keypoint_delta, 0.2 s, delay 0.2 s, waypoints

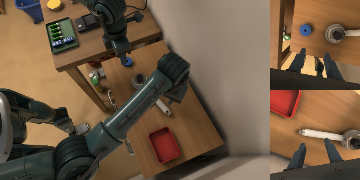R 75 539 190, 1 100 1, -88 0 48, 45. L -75 498 342, -1 100 0, 38 0 -92, 45. Base. Camera 636, -4 92 38, 100 5 0

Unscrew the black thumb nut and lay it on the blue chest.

R502499503508500538492500462 L522511467501499499501500500 B500500500
